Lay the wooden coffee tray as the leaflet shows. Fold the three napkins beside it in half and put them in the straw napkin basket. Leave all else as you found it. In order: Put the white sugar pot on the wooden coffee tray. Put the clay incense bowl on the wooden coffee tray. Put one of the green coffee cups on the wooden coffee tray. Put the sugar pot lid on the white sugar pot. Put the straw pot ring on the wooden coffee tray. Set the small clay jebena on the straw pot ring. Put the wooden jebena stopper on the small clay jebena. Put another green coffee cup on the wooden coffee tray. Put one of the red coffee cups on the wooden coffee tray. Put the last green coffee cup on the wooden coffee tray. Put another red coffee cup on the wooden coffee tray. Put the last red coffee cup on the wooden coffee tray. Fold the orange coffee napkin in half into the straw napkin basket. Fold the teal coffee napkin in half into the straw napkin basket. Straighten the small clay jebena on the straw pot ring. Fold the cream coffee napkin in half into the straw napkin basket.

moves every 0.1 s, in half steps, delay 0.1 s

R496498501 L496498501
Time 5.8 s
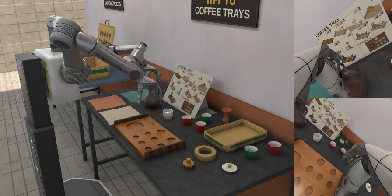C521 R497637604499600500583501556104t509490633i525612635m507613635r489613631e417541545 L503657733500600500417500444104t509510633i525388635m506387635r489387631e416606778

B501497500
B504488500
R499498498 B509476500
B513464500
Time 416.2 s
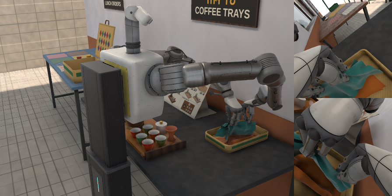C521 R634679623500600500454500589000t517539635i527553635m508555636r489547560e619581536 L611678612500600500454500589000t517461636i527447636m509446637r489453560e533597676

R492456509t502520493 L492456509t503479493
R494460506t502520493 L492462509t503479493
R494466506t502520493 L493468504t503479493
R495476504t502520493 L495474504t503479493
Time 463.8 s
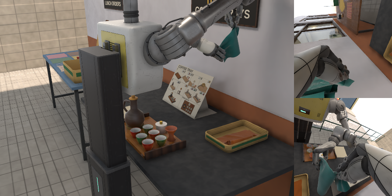C521 R611551639501600500404500527000t517540636i527553635m508554636r489547560e600505559 L596592631576553538455500589000t517456635i525447635m507448636r489449631e498601691

R503520497500514500500t502520493 L492492494492500515500t502480492
R506526498500520500500t502520493 L489490493490500520500t502480492
R506530500501524502500t502520494 L487488492487498523500t502480492
R506534500503526501500t502520494 L486488490487498525500t502480492
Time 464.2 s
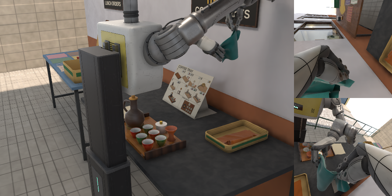C521 R612556640500600499408500538000t517540636i527553635m508554636r489547560e601505556 L594591630569564535455500589000t517455635i525447635m507448636r489449631e501597692

R508536499502526499500t502520494 L487488492486500528500t502480492
R508536499500526500500t502520493m498491496 L485486492486500528500t502480492
R506536500500528500500t502520493 L485488492486500528500t502480492
R506534500502528499500t502520493 L485490492486500528500t502480492
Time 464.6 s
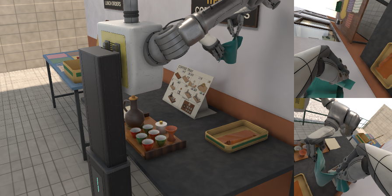C521 R614564640499600499417500555000t517541636i527553635m507553636r489547560e604506551 L590590628554579528454500589000t518455635i525446635m507448636r489449631e506592691

R506534500502528499500t502520493 L485490492486500528500t502480492
R508534499502526499500t502520493 L485488492486500528500t502480492
R506536500502526499500t502520493 L487488492486500528500t502480492
R507536502500528500500t502520493 L487488494486498528500t502480492
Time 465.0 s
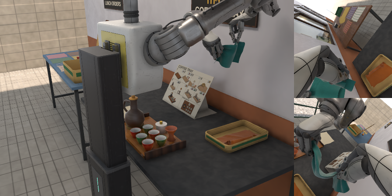C521 R616572641500600500429500571000t517541636i527553635m506553636r489547560e606507546 L587588626537591519455500589000t518455635i525446636m507448636r489449631e510589690

R509536501500528500500t502520493e505506496 L487490494486498528500t502480492
R507534502502526499500t502520493 L487490494487500525500t502480493
R504530501502524499500t502520493 L487492494489500523500t502480493
R504526499500520500500t502520493 L487494494490500520500t502480493
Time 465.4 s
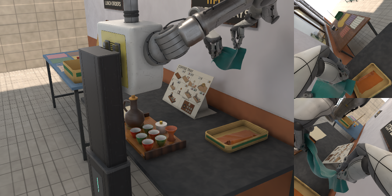C521 R618580642499600500445500583000t517541636i527553635m506553636r489547560e607507544 L584587625518598510454500589000t518455635i525446636m507448636r489449631e514586688

R502518499500514500500t502520493 L490494495492500515500t502481492
R500512500502510499500t502520493 L493496498496500512500t502481492
R500506500501506497500t502520493 L496496499t502481492
Rt502520493 L495498497499500503500t502481493
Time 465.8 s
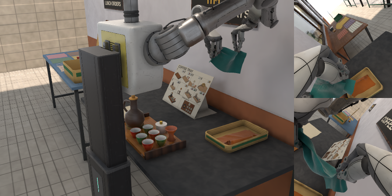C521 R619584642499600500453499588000t517541636i527553635m506553636r489547560e607508542 L582586624508600505454499589000t518455635i525446636m507447636r489449631e516585687

R496498499500500500500t502520493 Lt502481493
Rt502520493 L497498499t502481493
Rt502520493 Lt502481493
Rt502520493 Lt502481493
Rt502520493 Lt502481493
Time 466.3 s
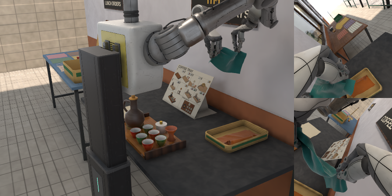C521 R619584642500600500454499589000t517541636i527553635m506553636r489547560e607508542 L582586624507600504454499589000t518455635i525446636m507447636r489449631e517585687

Rt502520493 Lt502481492
Rt502519493i496492497 Lt502481492
Rt501512495i498498499m500498497r500499502 Lt502481492
Rt499498498i501513502m501512499r500497507 Lt502481493
Rt498487499i501520501m501520500r500498507 Lt502481493
Rt497484500i500522501m500523501r500499506 Lt502481493
Rt498486500i499516499m500514501r500499505 Lt502481493
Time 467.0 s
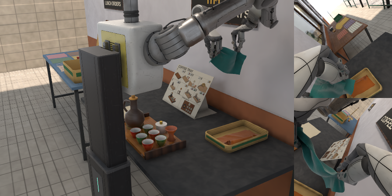C521 R619584642500600500454499589007t517539634i527561638m507562635r489544566e607508542 L582586624507600504454499589000t518455635i525446636m507447636r489449631e517585687

Rt499494500i499507498r500499504 Lt502481493
Rm500501500 Lt502481493
Lt502481492
Lt502481492
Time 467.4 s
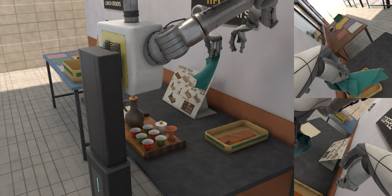C521 R619584642500600500454500589035t514525634i526576635m507576636r489544571e607508542 L582586624507600504454499589000t518455635i525446636m507447636r489449631e517585687

Lt502481492
Lt502481493
Lt502481493
Lt502481493
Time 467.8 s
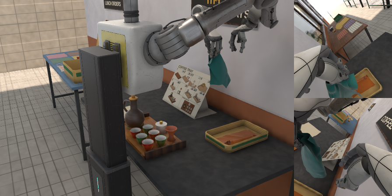C521 R619584642500600500454499589035t514525635i526576635m507576636r489544571e607508542 L582586624507600504454499589000t518455635i525446636m507447636r489449631e517585687

Lt502481493
Lt502481493
Lt502481493
Lt502481493
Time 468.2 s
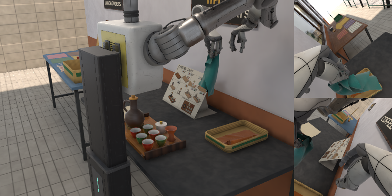C521 R619584642500600500454499589035t514525635i526576635m507576636r489544571e607508542 L582586624507600504454499589000t518455635i525446636m507447636r489449631e517585687

Lt502481492
R502502493499502503500 Lt502481492
R508506485497506505500 Lt502481492
R517512475494510508500 Lt502481493
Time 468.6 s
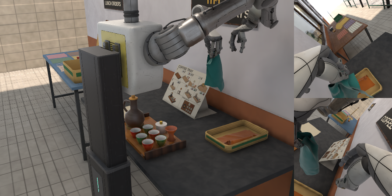C521 R620584642499600500454499589035t514525635i526576635m507576636r489544571e607508542 L582586624507600504454499589000t518455635i525446636m507447636r489449631e517585687

R525518466494512513500 Lt502481493
R527528461493516517500 Lt502481493
R524540458492520522500e525550479 Lt502481493
R515552457493520523500 Lt502481493
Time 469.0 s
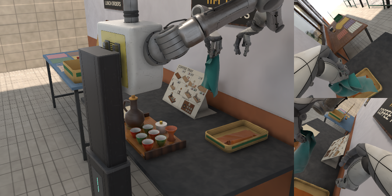C521 R624588635490599496462500593035t514525635i526576635m507576636r489544571e610511539 L582586624507600504454499589000t518455635i525446636m507447636r489449631e517585687

R505560458496518525500 Lt502481493
R499562460496518525500 Lt502481492
R496564463496518525500 Lt502481492
R496564463496518525500 Lt502481492
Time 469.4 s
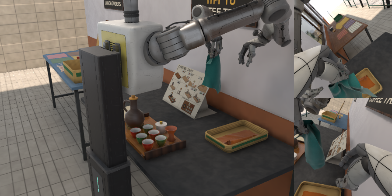C521 R626600627471596495476498597035t514525635i526576635m507576636r489544571e615521532 L582586624507600504454499589000t518455635i525446636m507447636r489449631e517585687

R496564463496518525500 Lt502481493
R494566464496518525500 Lt502481493
R492566465496518525500 Lt502481493
R487566468496518525500 Lt502481493
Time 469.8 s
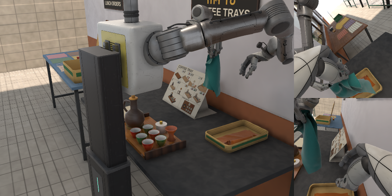C521 R625614619454589497489498599035t514525635i526576635m507576636r489544571e618532527 L582586624507600504454499589000t518455635i525446636m507447636r489449631e517585687

R481566475496518527500 Lt502481493
R475566481498516526500 Lt502481493
R468566486500516525500 Lt502481492
R465562491502514525500 Lt502481492
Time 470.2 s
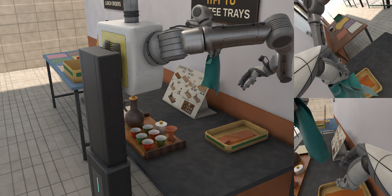C521 R621628614437578501502500600035t514525635i526576635m507576636r489544571e620544522 L582586624507600504454499589000t518455635i525446636m507447636r489449631e517585687

R468554494501512523500 Lt502481492
R473540496501510516500 Lt502481493
R478528497501508510500 Lt502481493
R485516499500504506500 Lt502481493
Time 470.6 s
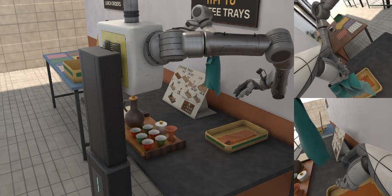C521 R615639612426567508511500599035t514525635i526576635m507576636r489544571e620556520 L582586624507600504454499589000t518455635i525446636m507447636r489449631e517585687

R491506499499502504500 Lt502481493
Lt502481493
Lt502481493
Lt502481493
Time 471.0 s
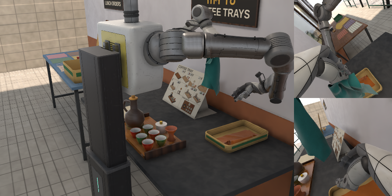C521 R613641612424564510513500599035t514525635i526576635m507576636r489544571e620559519 L582586624507600504454499589000t518455635i525446636m507447636r489449631e517585687

Lt502481492
Lt502481492
R496498501 Lt502481492
Lt502481493
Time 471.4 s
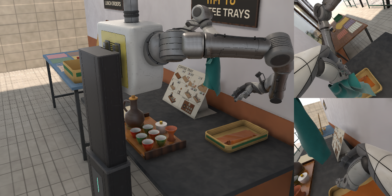C521 R613641612424564510513500599035t514525635i526576635m507576636r489544571e620559519 L582586624507600504454499589000t518455635i525446636m507447636r489449631e517585687

Lt502481493
R496496501 Lt502481493
Lt502481493
Lt502481493
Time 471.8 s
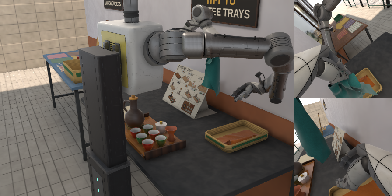C521 R613641612424564510513500599035t514525635i526576635m507576636r489544571e620559519 L582586624507600504454499589000t518455635i525446636m507447636r489449631e517585687

Lt502481493
Lt502481492
Lt502481492
Lt502481492
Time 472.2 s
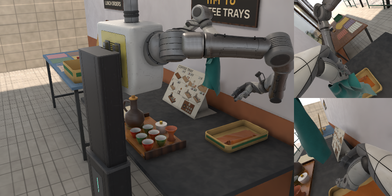C521 R613641613424564510513500599035t514525635i526576635m507576636r489544571e620559519 L582586624507600504454499589000t518455635i525446636m507447636r489449631e517585687

Lt502481493
Lt502481493
Lt502481493
Lt502481493
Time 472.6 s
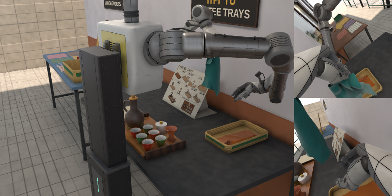C521 R613641613424564510513500599035t514525635i526576635m507576636r489544571e620559519 L582586624507600504454499589000t518455635i525446636m507447636r489449631e517585687

Lt502481493
Lt502481493
Lt502481492
Lt502481492
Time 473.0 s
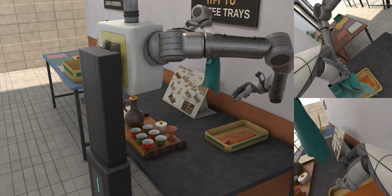C521 R613641613424564510513500599035t514525635i526576635m507576636r489544571e620559519 L582586624507600504454499589000t518455635i525446636m507447636r489449631e517585687

Lt502481492
Lt502481493
Lt502481493
Lt502481493
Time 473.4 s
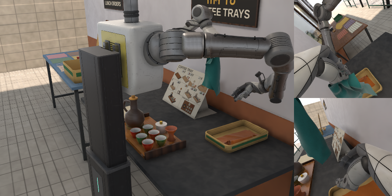C521 R613641613424564510513500599035t514525635i526576635m507576636r489544571e620559519 L582586624507600504454499589000t518455635i525446636m507447636r489449631e517585687

Lt502481493
Lt502481493
Lt502481493
Lt502481493
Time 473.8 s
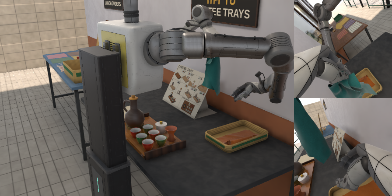C521 R613641613424564510513500599035t514525635i526576635m507576636r489544571e620559519 L582586624507600504454499589000t518455635i525446636m507447636r489449631e517585687

Lt502481492
Lt502481492
Lt502481492
Lt502481493
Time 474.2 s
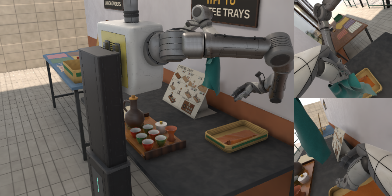C521 R613641613424564510513500599035t514525635i526576635m507576636r489544571e620559519 L582586624507600504454499589000t518455635i525446636m507447636r489449631e517585687

Lt502481493
Lt502481493
Rt499497500i500505501m500502500r500500501 Lt502481493
Rt498486502i500517503m500511502r500498514 Lt502481493
Rt496474500i500529501m500524501r499508540 Lt502481493
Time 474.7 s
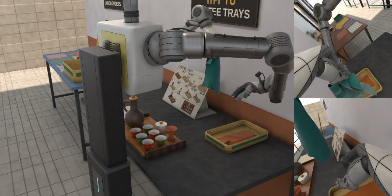C521 R613641613424564510513500599036t514525635i526577635m507577636r489544571e620559519 L582586624507600504454499589000t518455635i525446636m507447636r489449631e517585687

Rt495470498i499528499m500526501r497548557 Lt502481492
Rt497478497i499519497m500525498r499567544 Lt502481492
Rr501559518 Lt502481492
Ri500503499 Lt502481493
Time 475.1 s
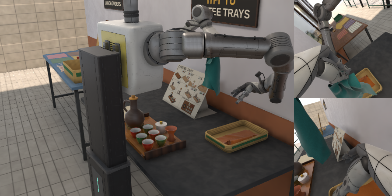C521 R613641613424564510513500599097t509494634i525609636m507605637r487583631e620559519 L582586624507600504454499589000t518455635i525446636m507447636r489449631e517585687

Rr501510499 Lt502481493
Lt502481493
Rr500502500 Lt502481493
R495498497501498496500t501505501i500499500m499496500r500496500 Lt502481493
